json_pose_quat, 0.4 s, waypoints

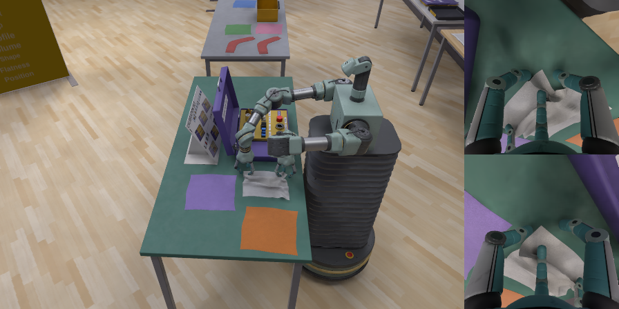R 547 68 15, -1 1 -100, -96 -26 1, 47, tips 0 -25 147, 37 18 146, -24 14 146. L 340 84 16, 2 1 -100, -88 47 -1, 40, tips 0 30 148, 25 -14 147, -22 -13 147. Base. Camera 475 1464 1354, 8 -75 -66, -100 -7 -4
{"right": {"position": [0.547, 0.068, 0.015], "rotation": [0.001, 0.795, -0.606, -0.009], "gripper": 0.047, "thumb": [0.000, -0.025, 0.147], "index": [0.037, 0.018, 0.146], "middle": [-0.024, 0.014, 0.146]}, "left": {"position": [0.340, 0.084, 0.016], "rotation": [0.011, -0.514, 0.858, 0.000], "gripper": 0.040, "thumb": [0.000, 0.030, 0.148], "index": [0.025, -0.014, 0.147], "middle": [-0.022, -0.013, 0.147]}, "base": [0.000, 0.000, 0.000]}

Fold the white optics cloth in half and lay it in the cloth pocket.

{"right": {"position": [0.542, 0.074, 0.011], "rotation": [0.000, 0.795, -0.607, -0.013], "gripper": 0.037, "thumb": [0.000, -0.017, 0.147], "index": [0.035, 0.020, 0.147], "middle": [-0.017, 0.010, 0.146]}, "left": {"position": [0.348, 0.088, 0.014], "rotation": [0.015, -0.514, 0.858, -0.003], "gripper": 0.022, "thumb": [0.000, 0.020, 0.147], "index": [0.017, -0.010, 0.147], "middle": [-0.015, -0.008, 0.147]}}
